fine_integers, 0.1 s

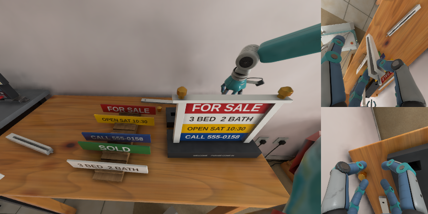R 349 -608 83, 11 -22 -97, 17 96 -20, 42, tips 0 -29 123, 27 0 123, 0 27 123, -27 0 123. L 441 219 334, 12 -16 -98, 78 62 -1, 17, tips 0 15 123, 75 0 122, 0 -16 124, -75 0 122. Base. Head -34 40. Camera 146 -48 423, 63 -43 -65, -57 -82 0
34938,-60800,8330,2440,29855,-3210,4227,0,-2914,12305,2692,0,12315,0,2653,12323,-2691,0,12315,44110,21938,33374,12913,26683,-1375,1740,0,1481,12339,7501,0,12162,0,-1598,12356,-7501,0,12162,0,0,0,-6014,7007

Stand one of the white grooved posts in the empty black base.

36495,-60945,8031,1415,29832,-3003,1669,0,-2173,12049,1226,0,11720,0,1203,11729,-1226,0,11720,44106,21938,33392,12911,26678,-1372,248,0,308,11745,7518,0,12165,0,182,11445,-7519,0,12164,-3,0,1,-5997,7003
